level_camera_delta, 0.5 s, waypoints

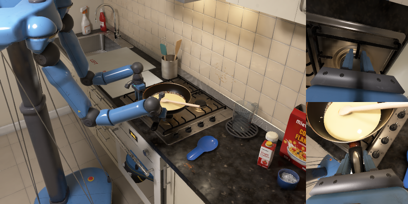R 18 933 1274, 16 77 61, 97 0 -25, 38. L -111 1032 1619, 0 100 0, -54 0 84, 24. Base. Camera 1066, -1 55 84, 100 2 0

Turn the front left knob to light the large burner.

R498495500505500499490 L502500502500500500500 B500500500
